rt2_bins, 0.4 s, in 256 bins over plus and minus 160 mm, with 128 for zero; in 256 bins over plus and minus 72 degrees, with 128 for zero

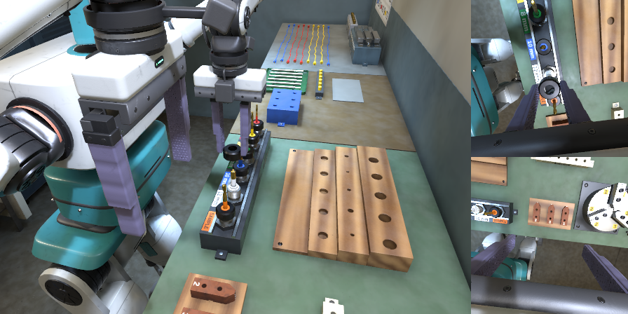R 306 -256 328, 0 0 -100, 0 -100 0, 128. L 318 29 202, 0 0 -100, 100 -1 0, 40. Base. Camera 479 -535 581, -22 79 -57, 97 25 -2

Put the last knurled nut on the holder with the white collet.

0 128 128 128 128 128 128 0 128 128 129 128 128 132 194 128 128 128
